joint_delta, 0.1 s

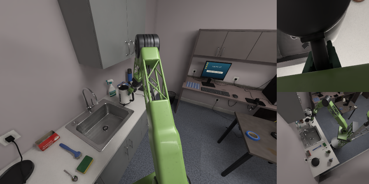R joints 12 44 103 58 26 -103, 938 -99 182, 38 30 -88, 63 -78 1, 24. Torso joints 816. Base. Camera 24 161 846, 77 -32 -55, -38 -92 0

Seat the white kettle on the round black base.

R497463557584495419476 B500500500
